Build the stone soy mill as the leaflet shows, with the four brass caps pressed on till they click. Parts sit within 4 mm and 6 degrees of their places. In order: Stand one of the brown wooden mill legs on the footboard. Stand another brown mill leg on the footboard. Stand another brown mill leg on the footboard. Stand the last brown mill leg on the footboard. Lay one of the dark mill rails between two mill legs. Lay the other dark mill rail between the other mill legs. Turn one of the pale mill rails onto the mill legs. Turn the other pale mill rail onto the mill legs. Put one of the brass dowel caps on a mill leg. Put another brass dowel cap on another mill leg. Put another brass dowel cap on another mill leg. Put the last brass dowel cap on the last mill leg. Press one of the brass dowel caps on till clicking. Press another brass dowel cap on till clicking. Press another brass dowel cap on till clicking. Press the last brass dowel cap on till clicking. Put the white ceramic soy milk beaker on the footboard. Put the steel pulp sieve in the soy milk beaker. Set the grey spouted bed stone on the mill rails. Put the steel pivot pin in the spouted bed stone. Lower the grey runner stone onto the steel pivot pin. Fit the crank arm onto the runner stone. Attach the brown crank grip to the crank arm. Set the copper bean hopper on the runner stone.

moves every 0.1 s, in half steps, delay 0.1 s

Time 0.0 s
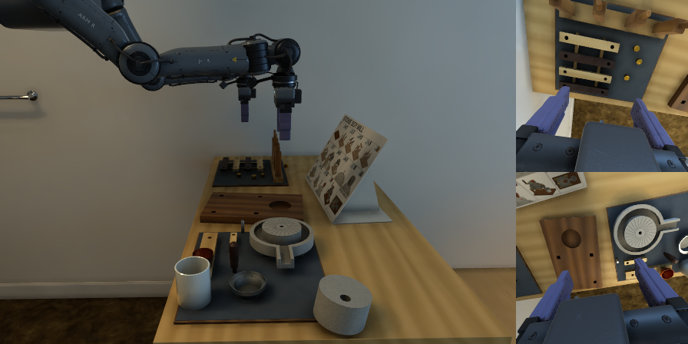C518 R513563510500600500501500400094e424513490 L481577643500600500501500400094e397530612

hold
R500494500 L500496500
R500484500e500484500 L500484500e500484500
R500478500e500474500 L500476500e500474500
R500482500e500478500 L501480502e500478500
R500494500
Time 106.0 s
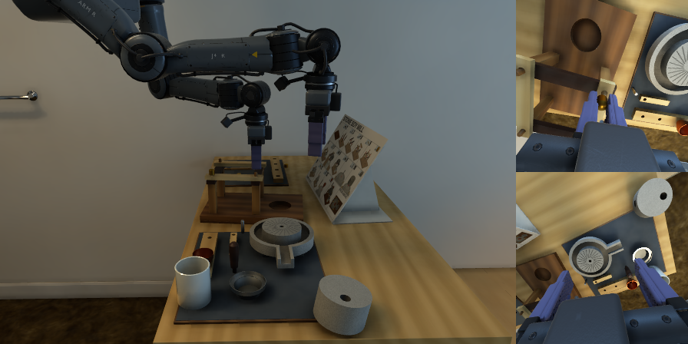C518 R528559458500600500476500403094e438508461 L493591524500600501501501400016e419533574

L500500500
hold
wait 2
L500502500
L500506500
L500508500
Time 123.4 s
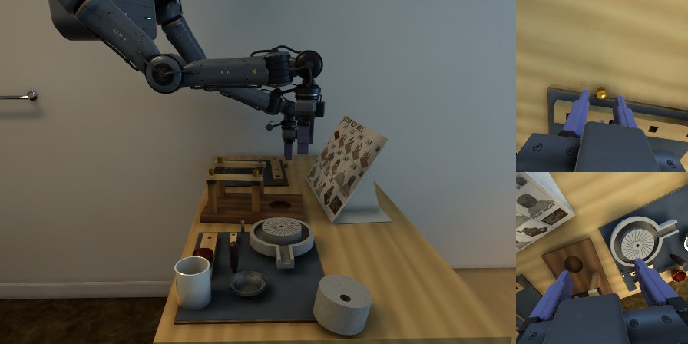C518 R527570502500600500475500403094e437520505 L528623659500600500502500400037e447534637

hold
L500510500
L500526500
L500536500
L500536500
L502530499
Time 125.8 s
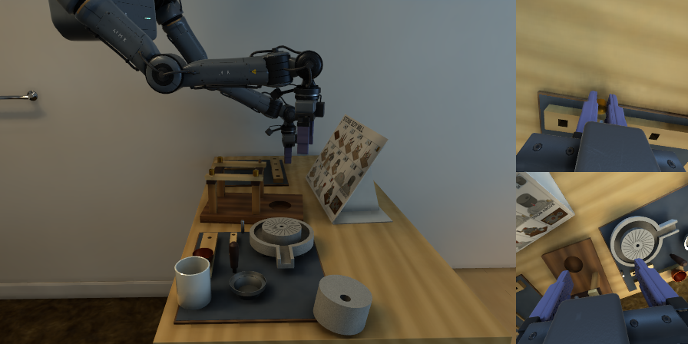C518 R527570502500600500475500403094e437520505 L527626656500600500502500400016e449533637

L470452408
L470458403
L472462404
L472464404
L471464402
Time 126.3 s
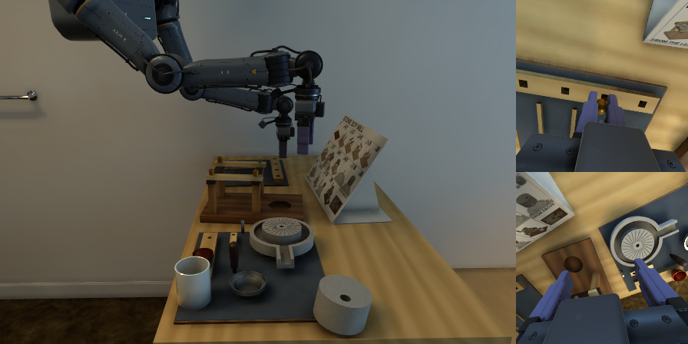C518 R527570502500600500476500403094e437520505 L520614631500600500502500400016e432541627

L470464403
L471464402
L472462404
L471462405
L471464405
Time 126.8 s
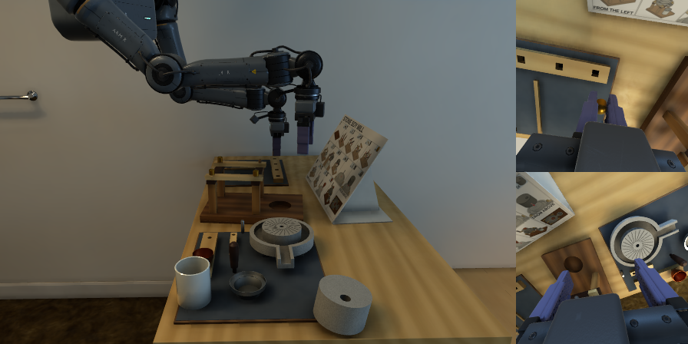C518 R527570502500600500475500403094e437520505 L512603604500600500502500400016e424543623

L472464404
L472464404
L472464404
L472464404
L473470408
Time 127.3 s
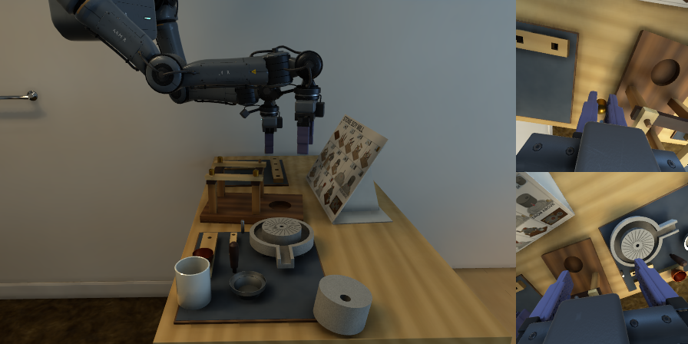C518 R527570502500600500475500403094e437520505 L504593577500600500502500400016e424543620

L474476414
L478494431
L485508450
R500500500 L491510475
hold
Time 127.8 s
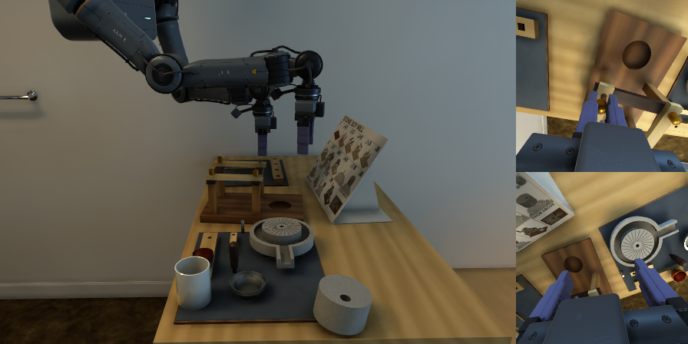C518 R527570502500600500476500403094e437520505 L498591558500600500502500400016e428541613

L501500502
hold
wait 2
L500504500
L502508499
L499510498
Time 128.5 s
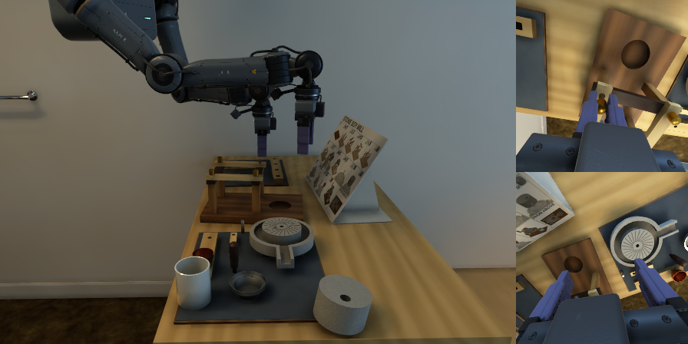C518 R527570502500600500475500403094e437520505 L498591558500600500502500400016e427541613

L499510498
L500510500
L500510500
L500510500
L500510500
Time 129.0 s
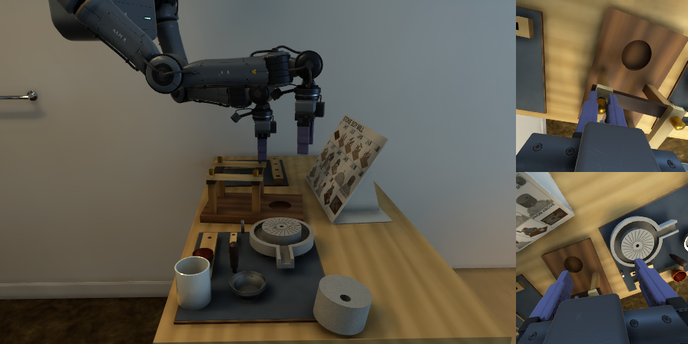C518 R527570502500600500476500403094e437520505 L498594558500600500502500400016e427541612

L500510500
L500510500
hold
hold
hold
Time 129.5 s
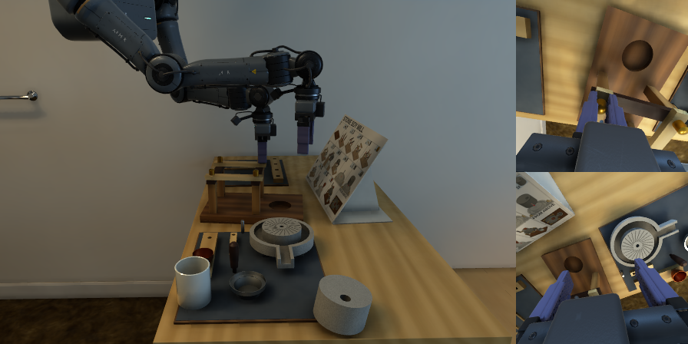C518 R527570502500600500476500403094e437520505 L498596557500600500502500400016e427541612

L500504500500498500512
hold
hold
hold
hold
hold
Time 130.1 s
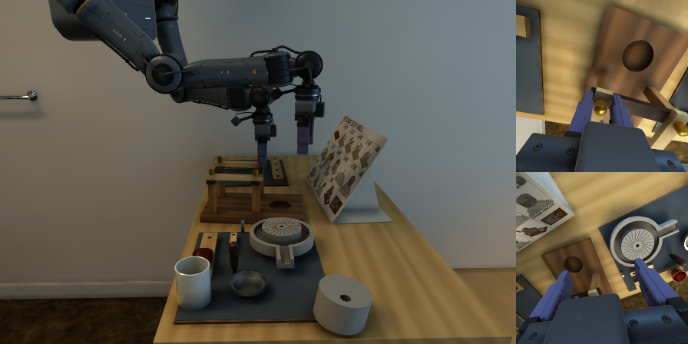C518 R527570502500600500475500403094e437520505 L498597557500600500503500400028e427541612

L500488500
L498468501
L504454514
L511454536
L516468559
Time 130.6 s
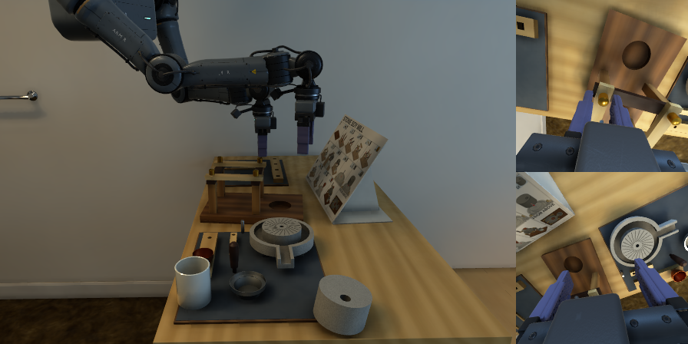C518 R527570502500600500475500403094e437520505 L499589560500600500503500400028e427541613

L518490574
L516502570
L514504555
L509504532
L504502514
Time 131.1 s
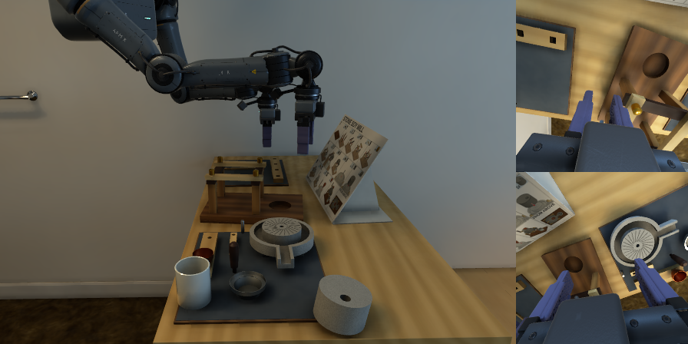C518 R527570502500600500476500403094e437520505 L503587576500600500503500400028e425543620

hold
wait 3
B500499501
B500500510
B500500527
B500500544
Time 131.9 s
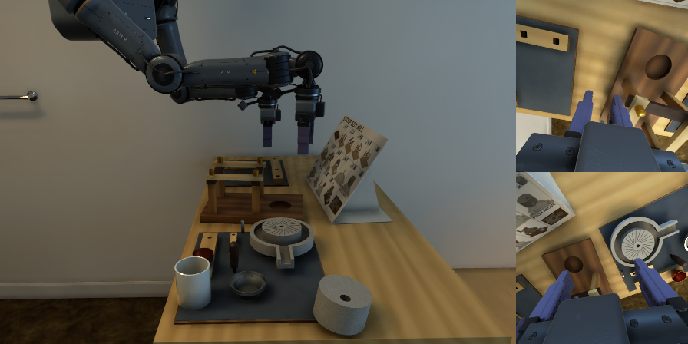C518 R528570503500600500477500403094e437520506 L503587578500600500504500400028e424543621

B500500555
B500501559
B500501555
B500500545
B500500529
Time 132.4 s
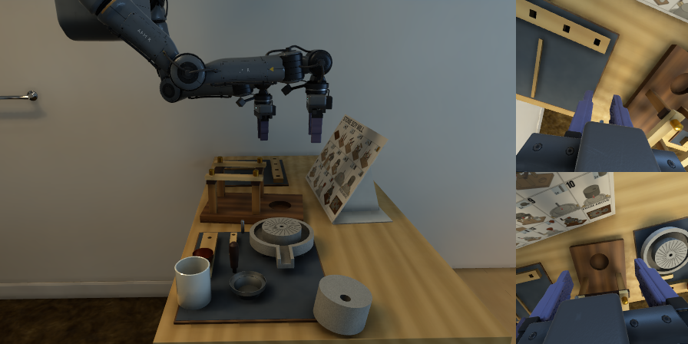C518 R538570534500600500496500400094e449520518 L499587603500600500524500403028e413543629

B500500511
hold
hold
hold
hold
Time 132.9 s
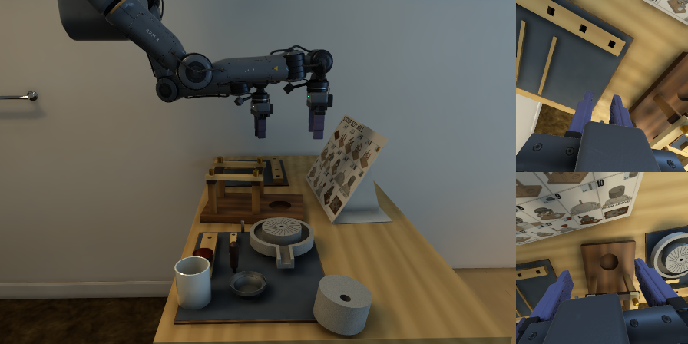C518 R540570542500600500501500400094e451520522 L497587608500600500528500404028e410543630

R479508492500504500460 L500500500
R456518483500506500460
R435530475500510500460
R424534473500512500500
R417536470500514500460
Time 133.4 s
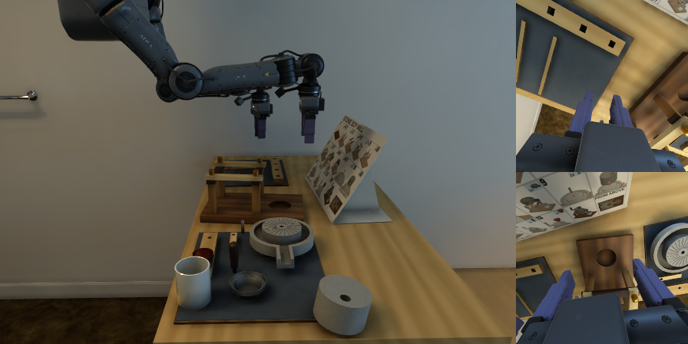C518 R529574538500600500495500400074e438531518 L497587608500600500528500404028e410543630

R417536470500514500460
R416536468499514503460
R416536468499512503460
R419536469500512500460
R422534471500512500466
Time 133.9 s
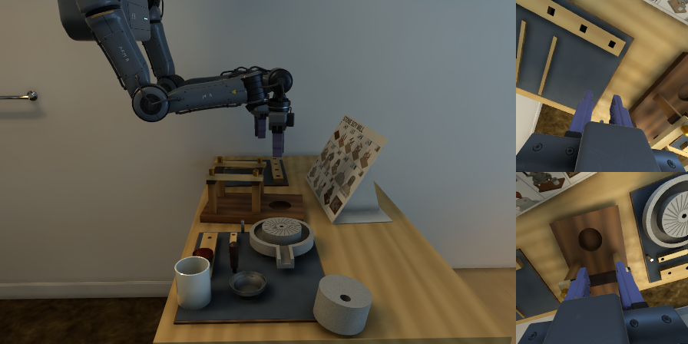C518 R508583530500600500484500401034e420540512 L497587608500600500529500404028e410543630

R436528477500510500500
R454520484500508500500
R477510491
hold
hold
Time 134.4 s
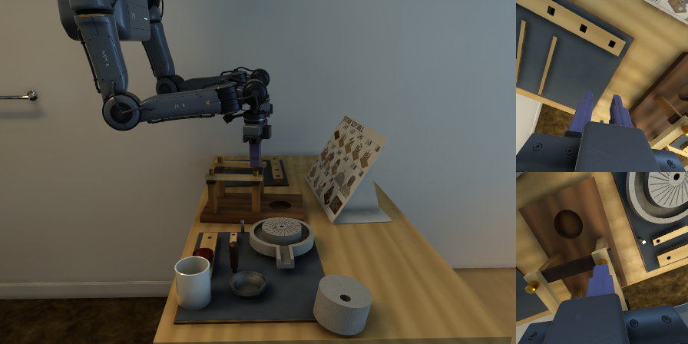C518 R493590524500600500476500403000e404544508 L497587608500600500529500404028e410543630

hold
hold
R500512500
R499524498
R496524498
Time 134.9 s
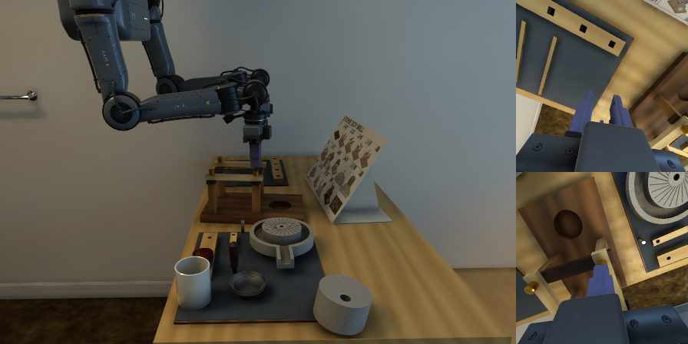C518 R493591524500600500476500403000e404544508 L497587608500600500529500404028e410543630

R497518499
R493524500
R490530499
R488532500
hold
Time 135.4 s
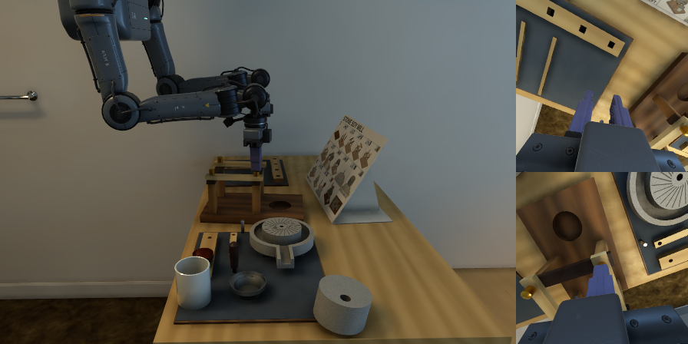C518 R493593524501600500476500403000e404544508 L497587608500600500529500404028e410543630

hold
R493514500
R493496500
R473478503
R445464506
R415476509
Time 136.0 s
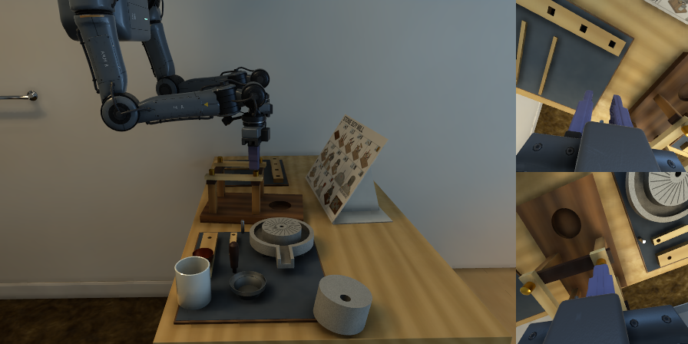C518 R491590524500600500476500403000e402545507 L497587609500600500529500404028e410543630

R399492509
R395502510
R402508510
R429522507
R460534504
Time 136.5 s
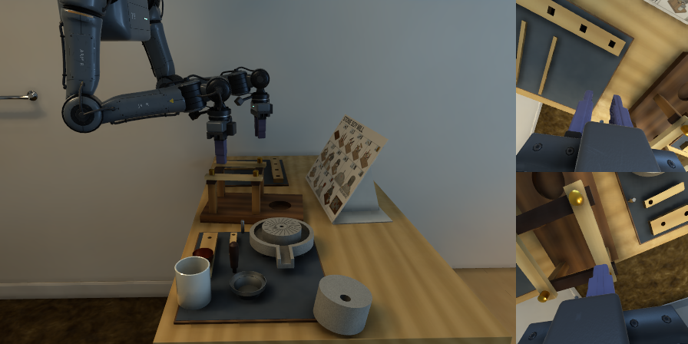C518 R465588526501600500476500403000e379544499 L497587608500600500528500404028e410543630

R481532503
R491524501
R492526498
R490532499499500503500
hold
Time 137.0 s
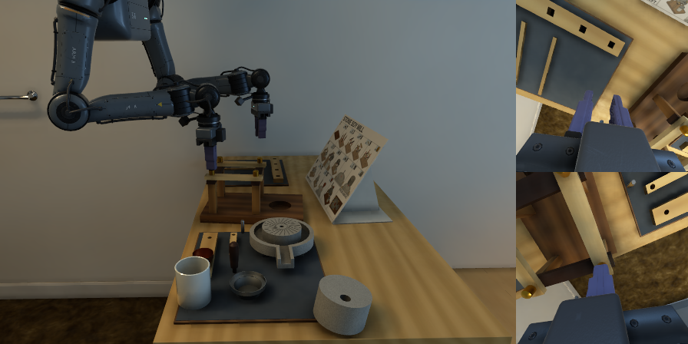C518 R459593527501600500476501403000e373542498 L497587608500600500529500404028e410543630

hold
hold
R496514500
R500496504
R504478526
R509464551
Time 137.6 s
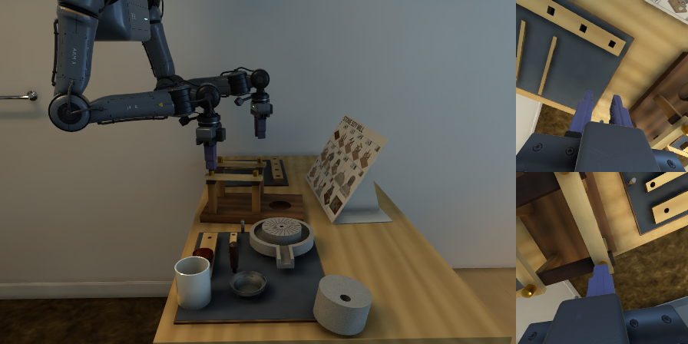C518 R459592528500600500476500403000e374543498 L497588608500600500529500404028e410543630

R510474576
R509492593
R509500601
R512504597
R509518577
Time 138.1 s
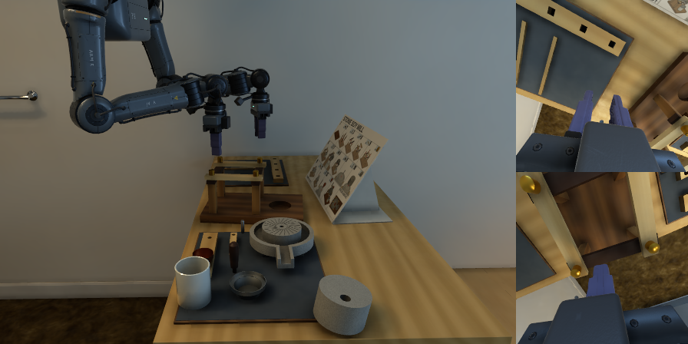C518 R462588554500600499476499403000e390545501 L497587608500600500529500404028e410543630

R504532552
R499532524
R497522507
R494522499
R493526497
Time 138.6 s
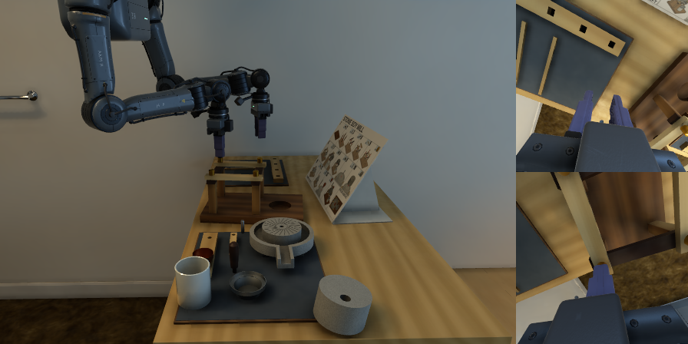C518 R463593561500600500476500403000e393545504 L497587608500600500528500404028e410543630

R491528496
hold
hold
hold
R496510498
R505492497
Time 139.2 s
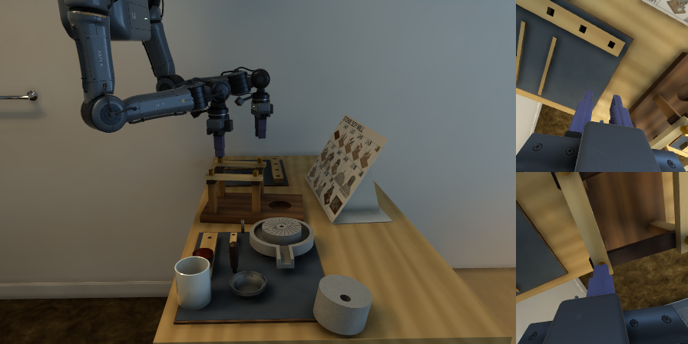C518 R462593561500600500476500403000e392545504 L497587608500600500529500404028e410543630

R531476497
R561466492
R585476491
R595492490
R601500491
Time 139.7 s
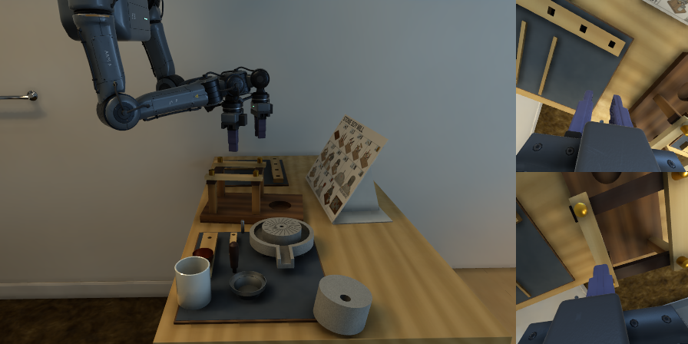C518 R477587560500600500476500403000e400545509 L497587608500600500529500404028e410543630

R595506490
R571520493
R542532495
R517532497
R502524496
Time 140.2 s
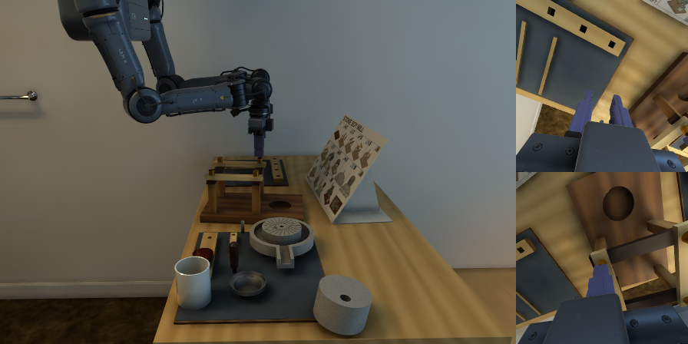C518 R496592558499600500476500403000e415542518 L497587608500600500529500404028e410543630

R495524496
R490530495
R488530496
hold
hold
R492516498
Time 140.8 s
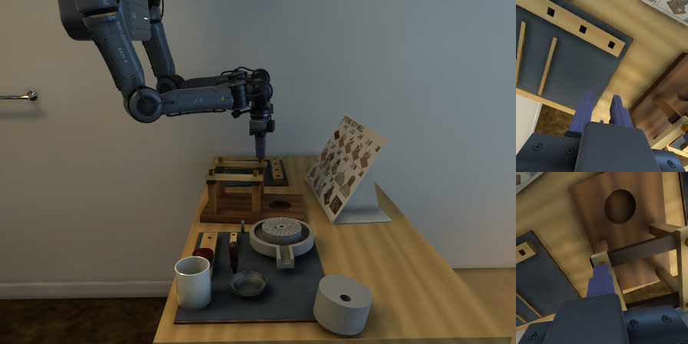C518 R497593558501600500476500403000e415541518 L497587608500600500529500404028e410543630

R494506499
R497504499
R499500498
R497480492
R494460483500498500540
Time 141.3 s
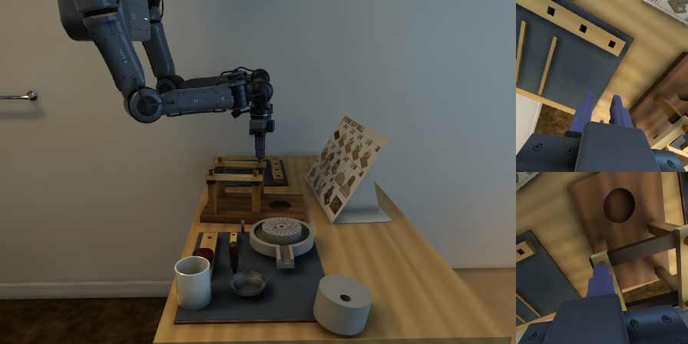C518 R497592558500600500476500403000e415542518 L497587608500600500529500404028e410543630

R487466449500494500540
R476486418500492500540
R471500402500490500540
R473508401500488500540
R475512400500488500540
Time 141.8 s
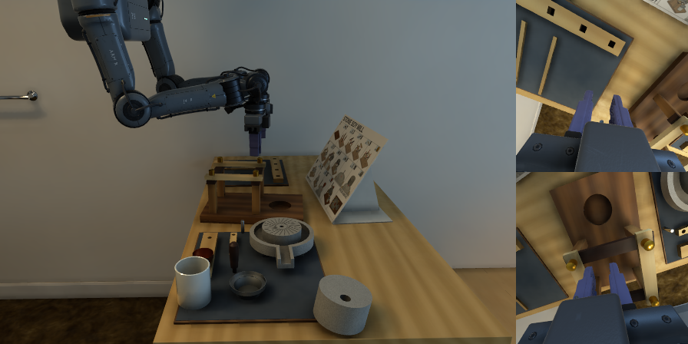C518 R492586541500600500481500402031e407544512 L497587608500600500528500404028e410543630

R473512401498490501540
R471512402498490501533
R474512403500488500500
R474514403500488500500
R474514403498490501500
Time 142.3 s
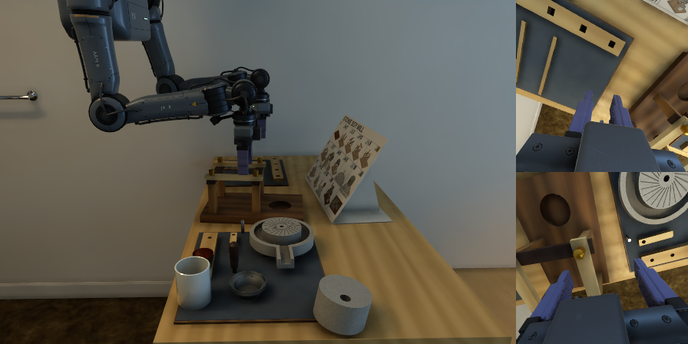C518 R485589514500600500493500400093e395545508 L497587608500600500528500404028e410543630

R474512403498490501500
R474512403500490500500
R474512403499490498500
R474512403497490499500
R473512401498488501500
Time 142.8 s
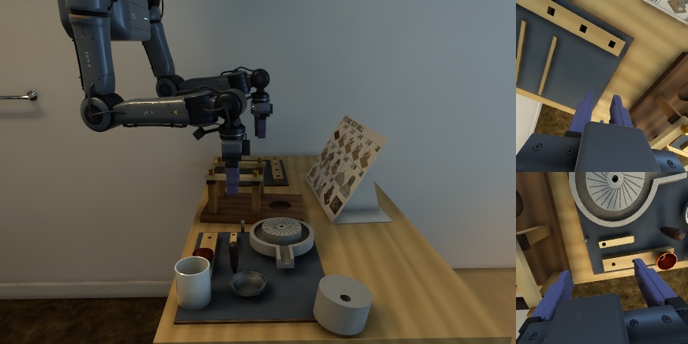C518 R477593484500600500504500400093e390545510 L497587608500600500529500404028e410543630

R473512401500488500500
R474512403500490500500
R474512403498490501500
R475512400498490501500
R473512401500490500500
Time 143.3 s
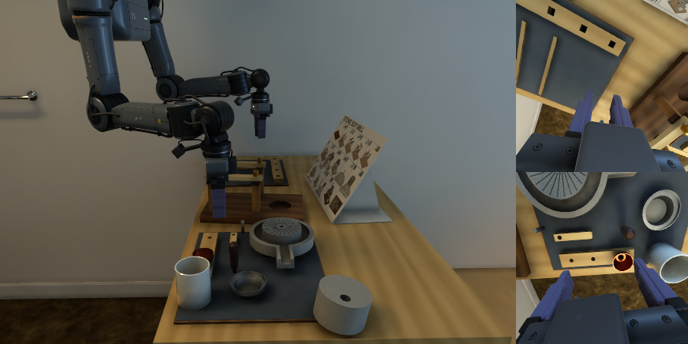C518 R470596459500600500514500401093e395545509 L497587609500600500529500404028e410543630

R474512403499488498500
R474514407497488499500
R475518412498490501500
R478522420498492501500
R485526439500494500500
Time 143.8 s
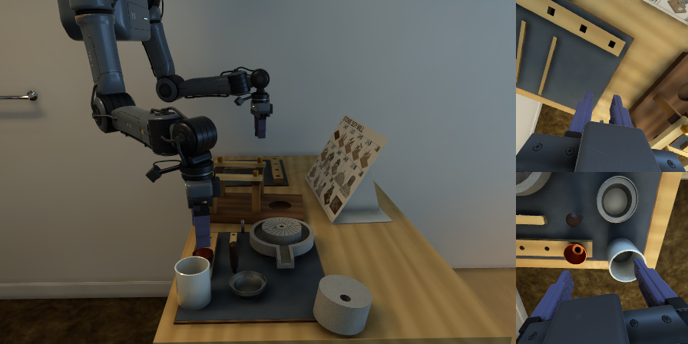C518 R463601433500600500524500403093e402544499 L497587608500600500529500404028e410543630

R489528460500496500500
R494518480
hold
R500502500
hold
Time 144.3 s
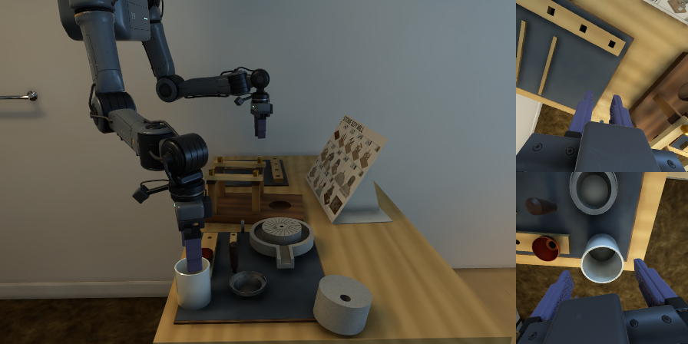C518 R461606423500600500527500404093e404543492 L497587608500600500529500404028e410543630

hold
hold
R500514500
R500530500
R498536501
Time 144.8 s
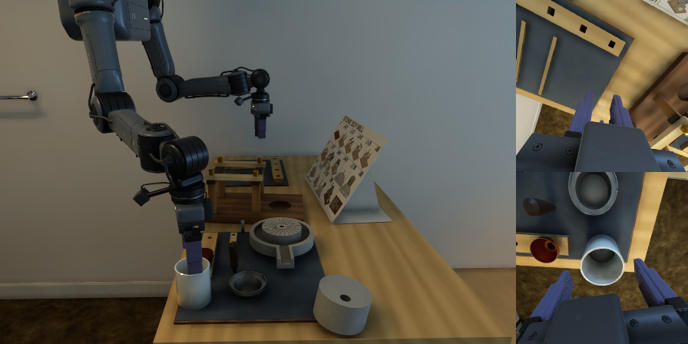C518 R461608423500600500527500404093e404543492 L497587608500600500529500404028e410543630

R498536501
R500530500
R500522500
hold
hold
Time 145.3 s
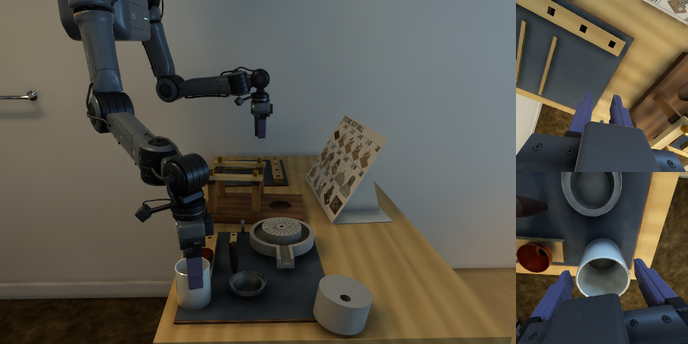C518 R460616423500600500527500404093e403542490 L497587608500600500529500404028e410543630

R500500500500500500460
R500500500500500500460
R500500500500500500460
hold
R500500500500500500460
R500500500500500500460
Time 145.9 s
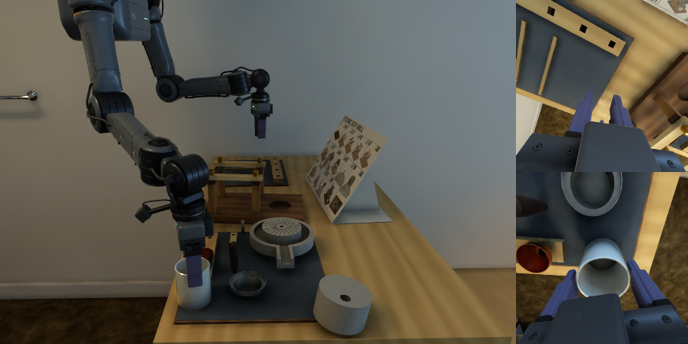C518 R460616423500600500527500404070e403542490 L497587608500600500529500404028e410543630

R500500500500500500490
R500500500500500500490
R500500500500500500490
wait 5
R500472500
R503442501
R513420509
R524410523
